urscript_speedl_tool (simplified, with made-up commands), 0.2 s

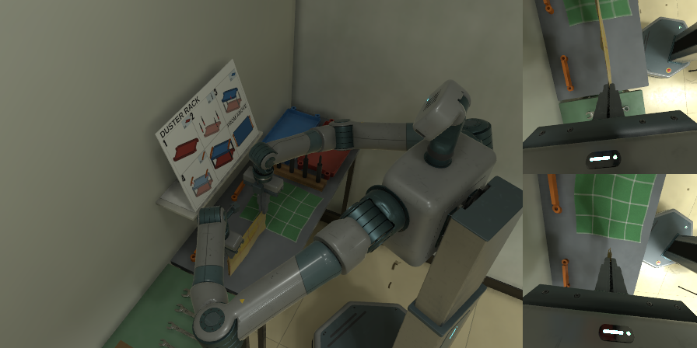R -6 1306 1090, 0 100 0, 87 0 -50, 3. L -114 1302 901, 13 97 23, 87 0 -50, 2. Base. Camera 1474, -1 72 69, 100 1 0

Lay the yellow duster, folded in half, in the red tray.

right: speedl(in_tool([0.150, 0.053, -0.007, 0.00, 0.00, 0.00]), a=5)
right: rq_move(245)
left: speedl(in_tool([0.142, 0.055, 0.032, 0.00, 0.00, 0.00]), a=5)
left: rq_move(255)
set_base([0.000, 0.000, 0.00])
